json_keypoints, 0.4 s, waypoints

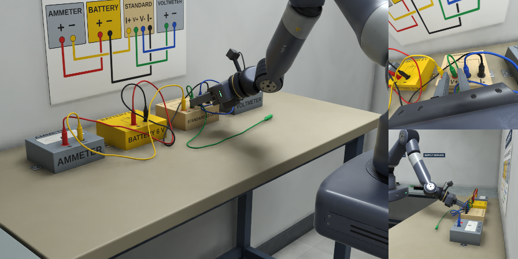R 705 -176 73, 89 20 -42, 21 -98 -1, 22. Camera -202 862 472, 63 -71 -33, -75 -66 1
{"arm": {"points": [599.1, -200.0, 123.6, 700.9, -155.9, 73.2, 709.9, -197.1, 72.9]}}

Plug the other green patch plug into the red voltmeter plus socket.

{"arm": {"points": [561.7, -235.2, 209.5, 631.6, -177.4, 128.2, 650.3, -215.2, 128.4]}}
